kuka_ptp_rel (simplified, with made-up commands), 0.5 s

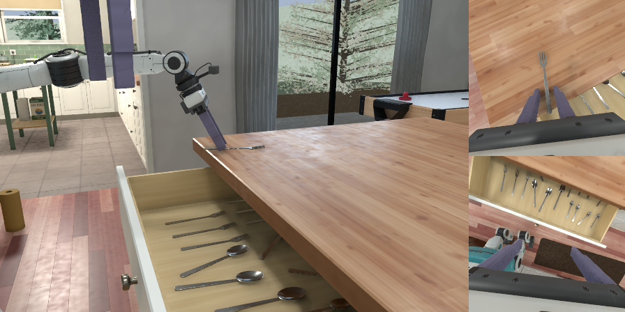R joints 4 128 27 94 -47 112 -159, 315 -398 435, 0 0 -100, 0 -100 0, 128. L joints 99 -4 -100 31 102 -65 3, 713 -16 198, 39 -24 -89, -52 -85 0, 36. Torso joints 284. Camera 167 -971 478, 51 82 -28, 85 -53 -1

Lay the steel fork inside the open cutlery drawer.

L: PTP_REL {A1 -0.13, A2 -0.32, A3 0.14, A4 -0.79, A5 0.09, A6 -0.12, A7 -0.53}
L: GRIP(0.0)
